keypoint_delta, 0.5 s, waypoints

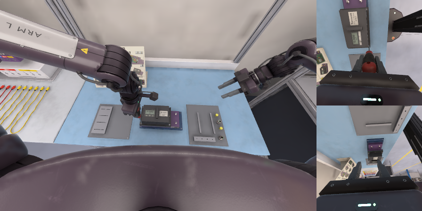R 325 429 324, -67 75 0, -1 -1 -100, 48. L -101 453 223, -1 100 0, -20 0 -98, 33. Base. Head 0 60. Camera 692, 0 87 49, 100 0 0

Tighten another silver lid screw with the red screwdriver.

R500500500 L541492493525501538475501462 B500500500
